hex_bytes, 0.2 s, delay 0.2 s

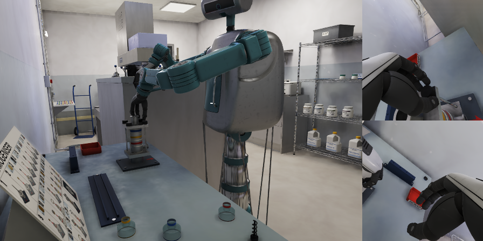R -197 49 1286, 0 100 0, -96 0 -28, 38, tips 14 20 124, 24 73 125, 7 73 125. L -201 185 1125, 1 100 0, 73 -1 -69, 26, tips 21 -28 124, 25 -69 126, 5 -68 125. Base. Camera 393, -1 18 98, 100 3 0

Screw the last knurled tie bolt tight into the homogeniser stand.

8008008008008008009A78008008008008008008008008008088087F882581B596F3B8017DA8088077F180B7F782A808800800800
